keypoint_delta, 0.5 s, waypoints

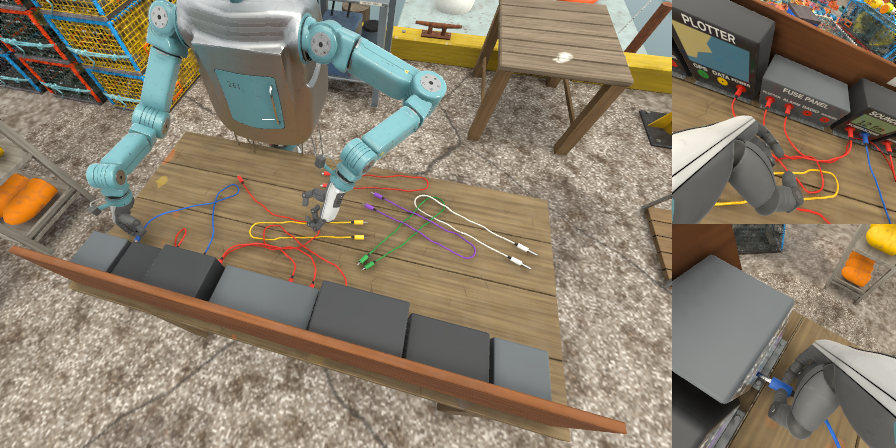R -631 815 450, 44 79 -42, -80 56 22, 2, tips 18 34 106, 19 57 108, 7 46 62. L -107 691 457, -79 56 23, -16 -56 81, 14, tips 17 -26 106, 17 -68 108, 7 -43 74. Base. Camera 1672, -2 86 51, 100 3 0

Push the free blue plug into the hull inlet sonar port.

R500501492494501498501496496t501510495i502490494m500500499 L500500500499497504501502497t500500500i500500500m500500500
